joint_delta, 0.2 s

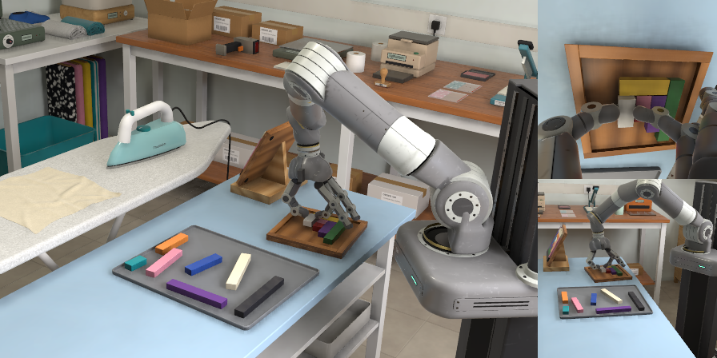R joints 16 52 -61 109 29 70 93, 275 -430 816, -11 9 -99, -84 52 14, 17, tips 0 -23 158, 30 110 168, 0 18 161, -30 111 167. Torso joints 686. Base. Camera 654 1381 1698, -13 -91 -39, -99 12 5

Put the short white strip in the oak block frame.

R504504504502508493497485t500501499i500501499m500497499r500500500 B500500500
